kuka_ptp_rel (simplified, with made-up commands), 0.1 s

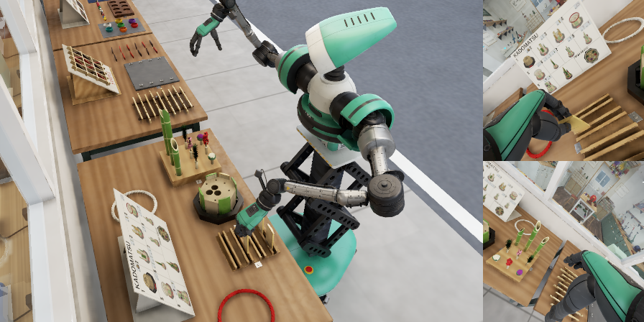R joints -3 71 63 110 83 -110 4, 323 -501 468, 0 0 -100, 100 0 0, 96, tips 15 -12 123, 21 106 124, 4 106 125, -13 107 122, -28 104 102. L joints 90 67 -106 120 42 -56 71, 481 224 151, 0 -1 -100, -100 -1 0, 4, tips 14 -37 125, 25 -54 126, 6 -58 126, -10 -41 57, -21 -41 52. Torso joints 298. Base. Camera 846 971 1241, -31 -67 -67, -91 42 0

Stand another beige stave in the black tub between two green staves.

L: PTP_REL {A1 1.80, A2 0.73, A3 1.44, A4 0.79, A5 3.02, A6 -1.73, A7 -1.93}
L: GRIP(0.0)
